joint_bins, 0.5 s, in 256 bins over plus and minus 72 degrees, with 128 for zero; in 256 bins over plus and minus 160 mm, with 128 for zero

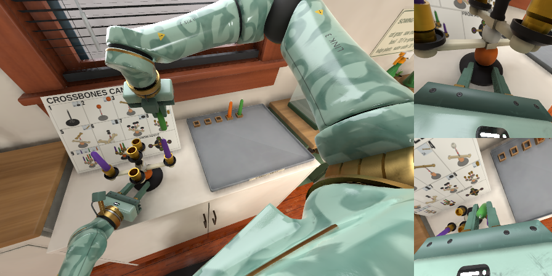R joints 123 30 -109 105 -125 99 -107, 537 -151 258, 33 -18 -92, -49 -87 0, 17. L joints 18 20 -38 98 63 -29 150, 500 -1 27, 57 -76 -30, -80 -60 0, 41. Torso joints 277. Base. Head -37 48. Camera 153 -47 551, 54 -40 -74, -60 -80 0

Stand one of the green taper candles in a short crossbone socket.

127 100 136 123 132 136 147 29 128 128 128 128 128 128 128 93 128 128 128 128 128 128
